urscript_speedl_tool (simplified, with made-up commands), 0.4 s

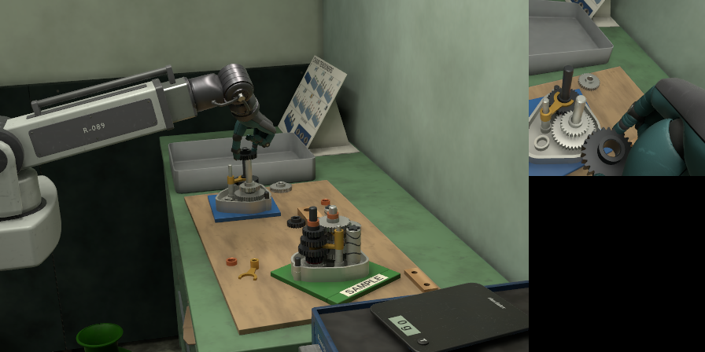R -64 494 1712, -26 95 17, 67 4 74, 23, tips 15 15 122, 16 75 123, 7 33 70, -8 29 64, -17 31 57. Base. Camera 695, -1 31 95, 100 4 0

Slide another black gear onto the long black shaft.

speedl(in_tool([0.126, 0.156, 0.052, 0.07, 0.00, -0.20]), a=5)
rq_move(233)
set_thumb([0.000, 0.000, 0.000])
set_index([0.000, 0.000, 0.000])
set_middle([0.000, 0.000, 0.000])
set_ring([0.000, 0.000, 0.000])
set_little([0.000, 0.000, 0.000])
set_base([0.000, 0.000, 0.000])
